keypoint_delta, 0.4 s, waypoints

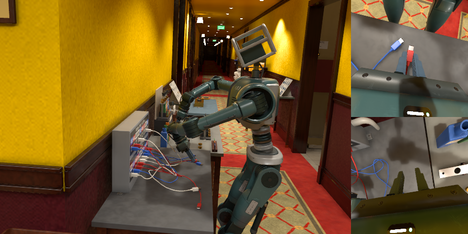R 18 485 2013, -34 94 3, 9 0 100, 29. L 123 599 1751, 56 82 -6, -10 0 -99, 15. Base. Camera 645, 1 20 98, 100 -4 0

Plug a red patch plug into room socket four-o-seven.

R500500500 L492424473505500567487500536 B500500500
